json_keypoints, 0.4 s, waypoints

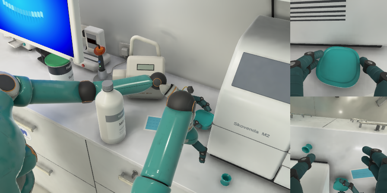R 625 -56 128, 15 8 -99, -79 61 -7, 100, tips 0 -59 145, 12 58 146, -12 58 146. L 799 165 48, 68 -54 -50, -66 -75 -9, 81, tips 0 53 145, 12 -39 147, -12 -51 146. Camera 381 -546 801, 18 75 -63, 97 -24 0
{"right": {"points": [607.3, -65.6, 246.1, 672.7, -91.9, 132.0, 578.1, -19.1, 123.8], "thumb": [0.0, -59.1, 145.3], "index": [11.5, 57.7, 146.5], "middle": [-11.5, 57.7, 146.4]}, "left": {"points": [717.2, 229.5, 107.8, 765.6, 127.1, 43.5, 832.2, 202.3, 53.0], "thumb": [0.0, 53.0, 145.1], "index": [11.5, -39.2, 146.5], "middle": [-11.5, -50.9, 146.2]}}

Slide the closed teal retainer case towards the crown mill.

{"right": {"points": [607.2, -65.4, 246.1, 672.8, -92.0, 132.0, 577.7, -18.7, 123.8], "thumb": [0.0, -59.0, 145.6], "index": [11.5, 58.4, 147.1], "middle": [-11.5, 58.3, 147.0]}, "left": {"points": [743.8, 235.0, 102.0, 818.2, 153.1, 38.7, 858.4, 228.7, 46.5], "thumb": [0.0, 48.0, 145.1], "index": [11.5, -40.1, 146.5], "middle": [-11.5, -42.9, 147.2]}}
